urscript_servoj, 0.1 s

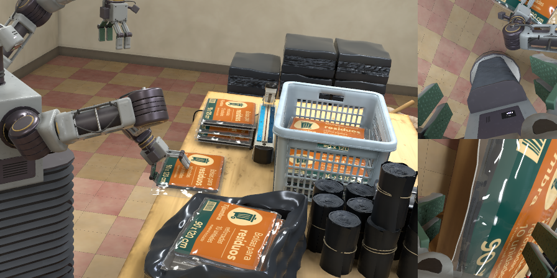R joints -61 141 48 120 60 -82 37, 571 -248 784, 50 -46 -73, 53 -50 68, 112. L joints 138 12 -90 73 -46 111 -110, 428 -35 1224, 0 0 -100, 0 -100 0, 112. Torso joints 156. Camera -542 -1803 1713, 58 72 -38, 80 -60 8
servoj([-1.0700, 2.4666, 0.8393, 2.0923, 1.0458, -1.4369, 0.6467]) # right
rq_move(0) # right
servoj([2.4129, 0.2151, -1.5743, 1.2798, -0.7985, 1.9385, -1.9274]) # left
rq_move(0) # left
set_torso([0.156])

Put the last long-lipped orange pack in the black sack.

servoj([-1.0808, 2.4762, 0.8368, 2.0914, 1.0398, -1.4358, 0.6613]) # right
